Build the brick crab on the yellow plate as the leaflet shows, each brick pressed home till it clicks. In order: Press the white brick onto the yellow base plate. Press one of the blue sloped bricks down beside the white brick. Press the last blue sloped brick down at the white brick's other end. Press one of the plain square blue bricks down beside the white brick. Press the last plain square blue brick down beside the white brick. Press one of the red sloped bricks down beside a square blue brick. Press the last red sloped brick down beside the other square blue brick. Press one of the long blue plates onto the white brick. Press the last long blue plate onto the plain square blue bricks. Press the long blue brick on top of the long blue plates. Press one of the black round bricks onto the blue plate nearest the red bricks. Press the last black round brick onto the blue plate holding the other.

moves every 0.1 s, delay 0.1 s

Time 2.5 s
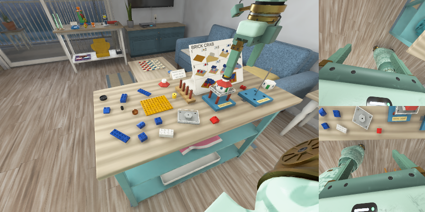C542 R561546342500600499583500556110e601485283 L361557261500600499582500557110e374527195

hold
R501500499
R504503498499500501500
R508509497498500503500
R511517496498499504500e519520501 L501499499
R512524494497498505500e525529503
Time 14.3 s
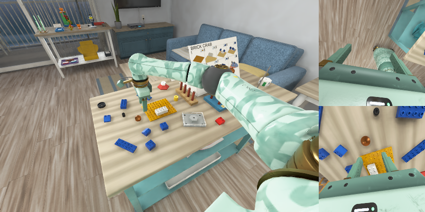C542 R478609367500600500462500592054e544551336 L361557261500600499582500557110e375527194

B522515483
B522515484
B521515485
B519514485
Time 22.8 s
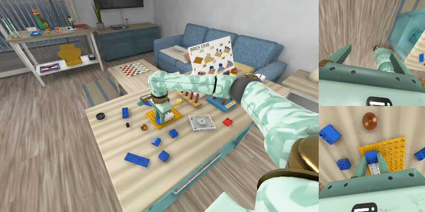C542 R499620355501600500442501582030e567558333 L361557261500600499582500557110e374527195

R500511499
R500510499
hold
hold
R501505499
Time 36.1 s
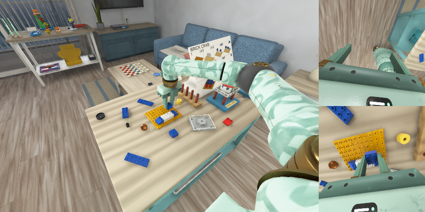C542 R510613373500600500582500558030e570548334 L361557261500600499582500557110e374527195

hold
hold
R500507499
R500514499
R501514498
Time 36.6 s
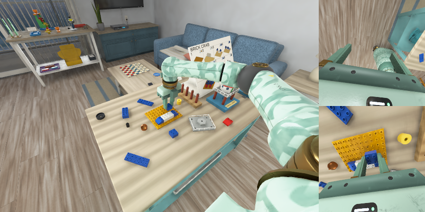C542 R510615373500600500582500558030e570549334 L361557261500600499582500557110e374527195

R501509497
R501505498
R501504499
R501503500
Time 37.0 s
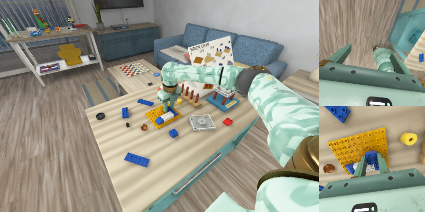C542 R510619372500600500582500558030e570551334 L361557261500600499582500557110e374527195

R500503500
R500506499
R500511499
R500510499500499500500
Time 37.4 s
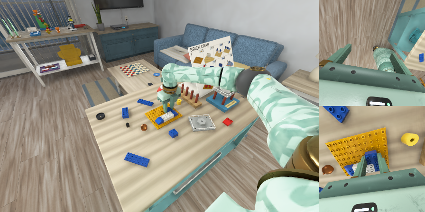C542 R510621373500600500582500558030e570552334 L361557261500600499582500557110e374527195

hold
hold
R501504499
R501500499500500500514
R500499499
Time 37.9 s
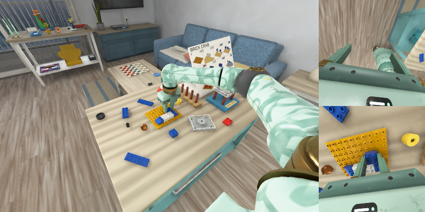C542 R510620373500600500581500558030e570552334 L361557261500600499582500557110e374527195

R500498499
R500496500
R500494500
R500484500
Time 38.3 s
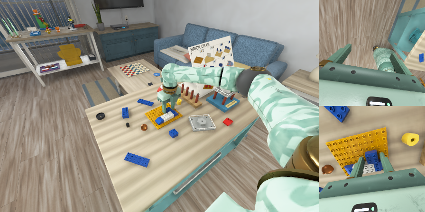C542 R510620372500600500582500558044e570551334 L361557261500600499582500557110e374527195

R501473496500500500510
R503471480
R504475464500501500500
R506485453500502500500
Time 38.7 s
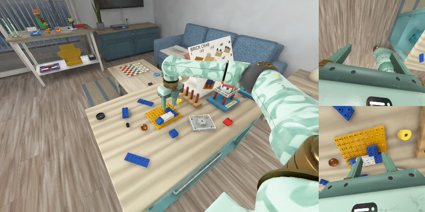C542 R511610369500600500582500558054e574547333 L361557261500600499582500557110e374527195

R506495447499503500500
R507504445499503500500
R506510449499502500500
R504518464
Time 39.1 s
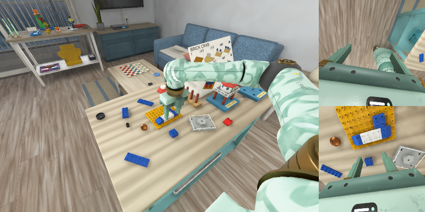C542 R513607347500600501584500555054e584545330 L361557261500600499582500557110e374527195

R503522480499501499500
R501515492
R500505497
hold
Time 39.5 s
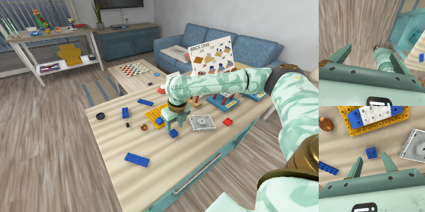C542 R515614336500600501584499554054e586547329 L361557261500600499582500557110e374527195

hold
R501506500500499500500
R501513500
R501516500500499501500
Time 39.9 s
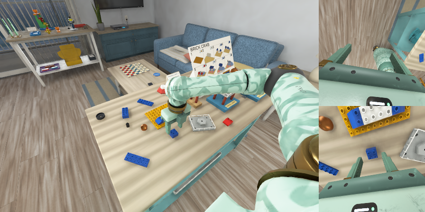C542 R515615336500600500584499554054e586548329 L361557261500600499582500557110e374527195

R501517499500499501460
R501511500500500500460
R500505500500500500460
hold
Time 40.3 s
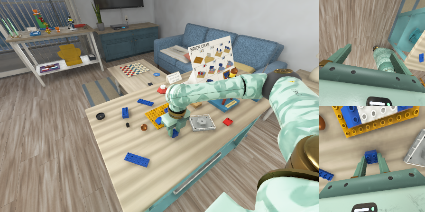C542 R515622336500600500584500555031e585551329 L361557261500600499582500557110e374527195

hold
hold
hold
R500493499
R499481501
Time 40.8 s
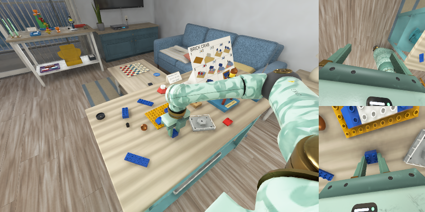C542 R515622336500600500584500555030e585551329 L361557261500600499582500557110e374527195

R493469511500499500500
R485465522e486485508
R478474533500499499500e475488512
R474488540500498500500e467496513
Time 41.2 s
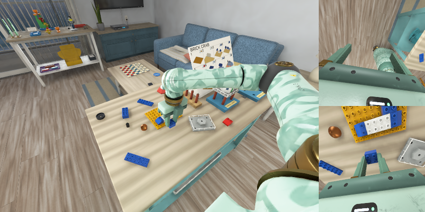C542 R510609344500600500583500556030e583546330 L361557261500600499582500557110e374527195

R471498544500498500500
R473504542
R482511528502499500500
R491515514
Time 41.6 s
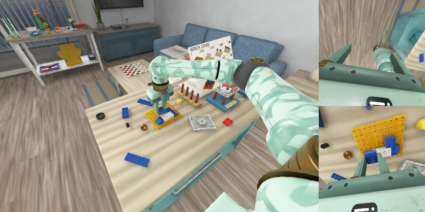C542 R498609361501600499582500557030e567546335 L361557261500600499582500557110e374527195

R497510505
hold
R500500500
hold
R501501499
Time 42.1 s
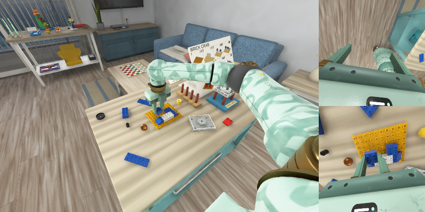C542 R497613364500600501582499558030e563548336 L361557261500600499582500557110e374527195

R501508499499500501500
R501514499
R501513498
R502510497
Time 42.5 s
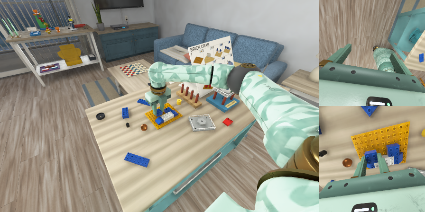C542 R497616363500600499581501558030e563550336 L361557261500600499582500557110e374527195

R502506498
R501503500
R500502500
R500503499
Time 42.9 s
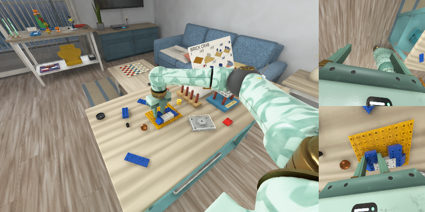C542 R497619363500600500582501558030e563552335 L361557261500600499582500557110e374527195

R500507499
R501511499
R501510499
hold
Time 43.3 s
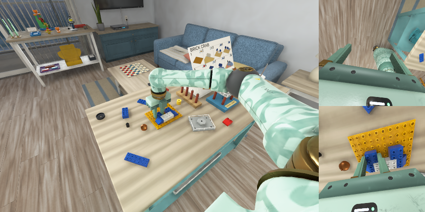C542 R497621363499600500582500558030e563553336 L361557261500600499582500557110e374528196

hold
R501505499
R501501499500500500514
R501500499
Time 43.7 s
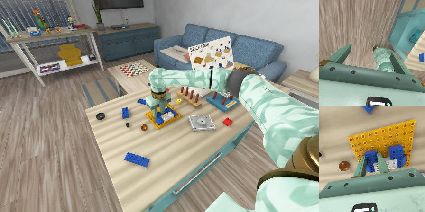C542 R497621363499600500582500558030e563553335 L361557261500600499582500557110e374527195

R500499500
R500496500
R500494499
R500488499
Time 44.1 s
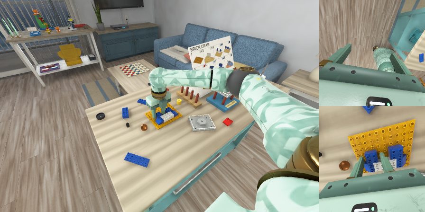C542 R497620363499600500582500558044e564552335 L361557261500600499582500557110e374527195

R503480499500501500500
R516474498500507500500
R531474496499513500500
R543481495499519500500
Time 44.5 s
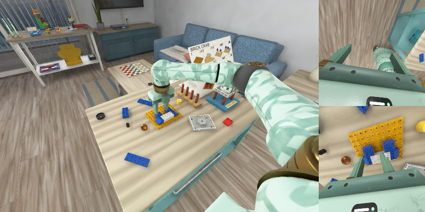C542 R502611362499600500586500552044e567548335 L361557261500600499582500557110e374527195

R549490495500523500500
R551495495500526500500
R551498494499528500500
R551499494499529500500
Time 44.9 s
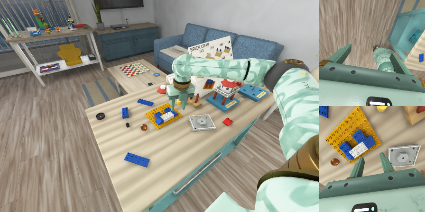C542 R523607360499600501598501518044e586544329 L361557261500600499582500557110e374527195

R549500495499529499500
R549500495499530499500
R549500494500530500500
R549500494500530500500
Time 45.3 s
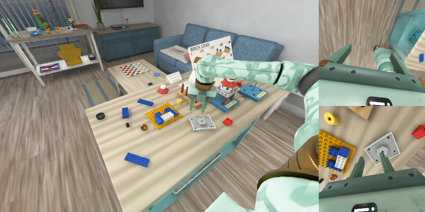C542 R545606358500600500596500472044e602542318 L361557261500600499582500557110e374527195

R549501494500529500500
R550502494500527500500
R550504495499526500500
R550507495499524500500
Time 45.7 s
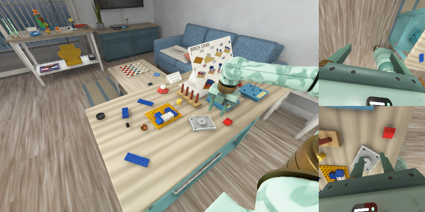C542 R567607356499600500575501434044e615540305 L361557261500600499582500557110e374527195

R547511495500521499500e515498475
R531515496500514499500e508502486
R514517498500507500500
R505511500500503500500
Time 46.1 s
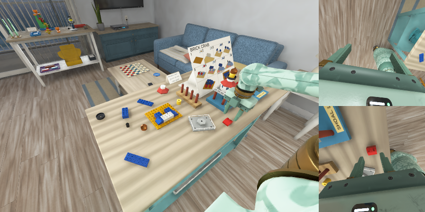C542 R583613355500600500555500416044e620540295 L361557261500600499582500557110e374528195

hold
hold
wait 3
R499500500
hold
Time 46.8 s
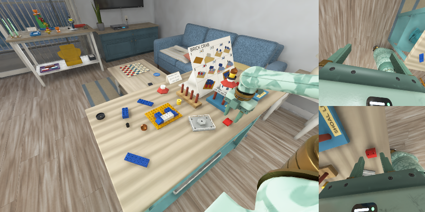C542 R584615355500600500554500416044e620540295 L361557261500600499582500557110e374527195

R499500499
hold
hold
R500505500
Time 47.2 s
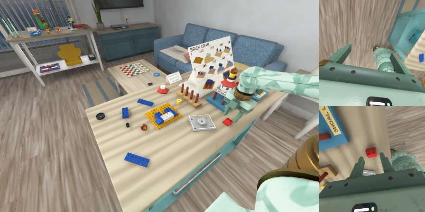C542 R583615355500600500554500416044e620540295 L361557261500600499582500557110e374527195

R499511500
R499515500
R500516500500500499460
R500511500500500500460
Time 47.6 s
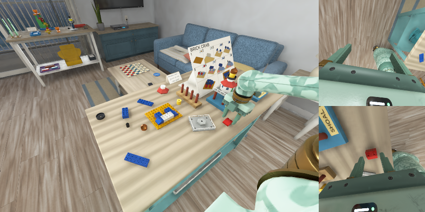C542 R583619355500600500554500416044e620540297 L361557261500600499582500557110e374527195

R500506500501500500469
R500507500500500500500
hold
hold
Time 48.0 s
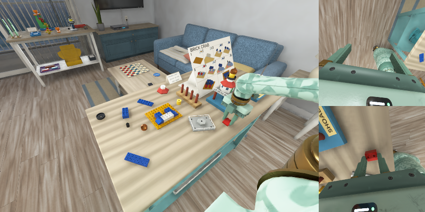C542 R583621355501600500554500416030e619540298 L361557261500600499582500557110e374528196

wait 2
R500496499
R498484499
R490468499
R479459497
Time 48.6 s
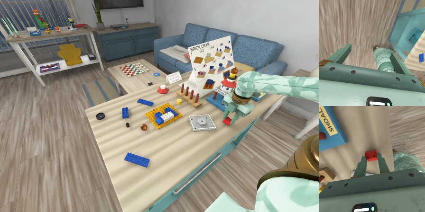C542 R583618354500600500554500416030e620540296 L361557261500600499582500557110e374527195

R466464495
R456474495
R450484494
R448491493
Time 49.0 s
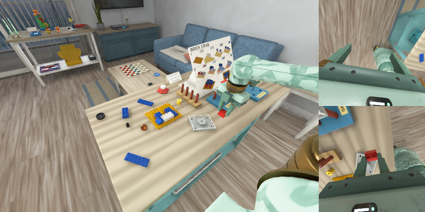C542 R569603353500600500554500416030e618539300 L361557261500600499582500557110e374527195

R447496494
R447499494500500501500
R447501493e471504530
R447502493e467501530
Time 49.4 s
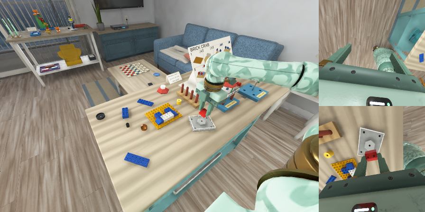C542 R545601350500600500553500416030e607541313 L361557261500600499582500557110e374527195

R447501494
R447501494
R446502493500500501500e458495525
R449501493e456479522
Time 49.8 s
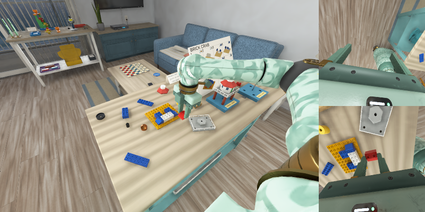C542 R521602347500600500554499416030e591542326 L361557261500600499582500557110e374528195

R460500495e464474515
R474500497e475480508
R488499499e488489503
hold
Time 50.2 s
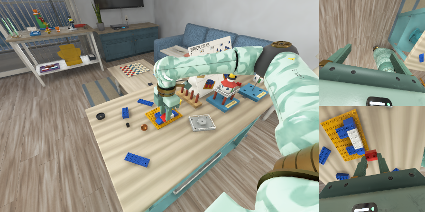C542 R504603345500600500553500415030e574533333 L361557261500600499582500557110e374527195

hold
R500500499
R500500499
B500495502
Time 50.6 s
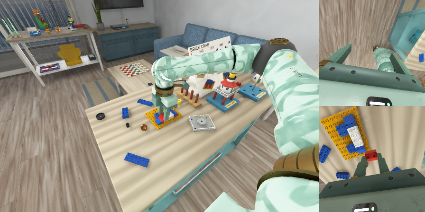C542 R503603345500600500553500415030e573533334 L361557261500600499582500557110e374528195

B499487506
B498478510
B498470514
B498462518
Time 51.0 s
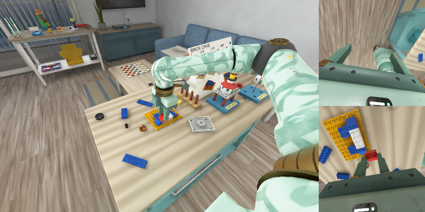C542 R503603345500600500553500415030e574533334 L361557261501600499582500557110e374528195

B497455521
B497450524
B497446526
B496443526
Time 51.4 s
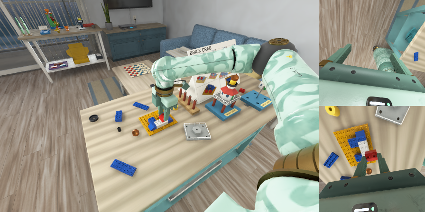C542 R503603345500600500553500415030e573533334 L361557261500600499582500557110e374528195

B496441527
B497441528
B497443527
B497447525
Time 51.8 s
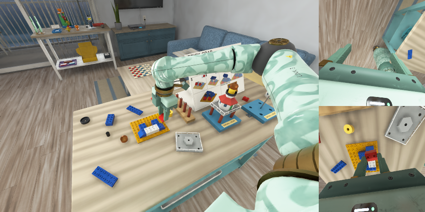C542 R503603345500600500553500415030e573533334 L361557261500600499582500557110e374528195

B497450523
B497456521
B497463517
B498470514
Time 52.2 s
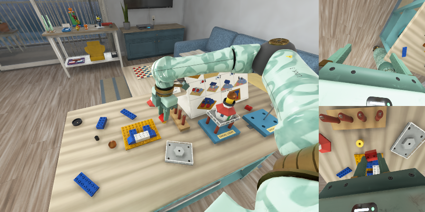C542 R503603345500600500553500415030e573533333 L361557261500600499582500557110e373528195

B499478510
B499487506
hold
hold
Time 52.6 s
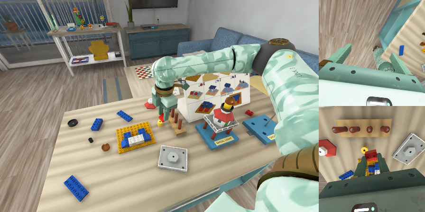C542 R503603345500600500553500415030e573533333 L361557261500600499582500557110e374528195

hold
hold
hold
hold
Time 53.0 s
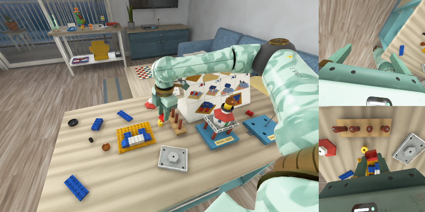C542 R503603345500600500553500415030e573533334 L361557261500600499582500557110e374528195

hold
R496500499500492500500
R491500499500482500500
R486501498500472500500
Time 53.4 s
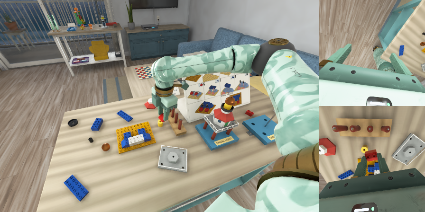C542 R502603345500600500558500418030e572533334 L361557261500600499582500557110e374528195

R484501497500463500500
R484501498501459500500
R485501498501458500500
R486501498500458500500
